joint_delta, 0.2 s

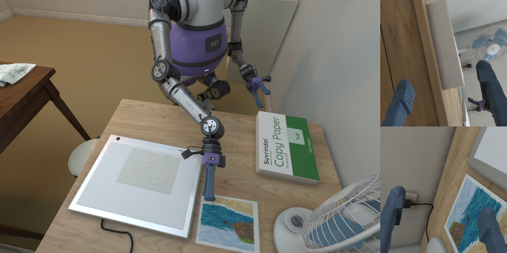R joints 63 27 -44 38 -10 -46 -22, 788 -537 731, 70 -61 -38, -29 24 -93, 99. L joints 5 2 -31 97 -30 -17 124, 563 15 648, 92 -37 -7, 7 -3 100, 86. Torso joints 16. Camera 891 -687 1298, -49 36 -80, 58 82 1

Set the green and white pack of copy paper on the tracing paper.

R494507497480488553513500
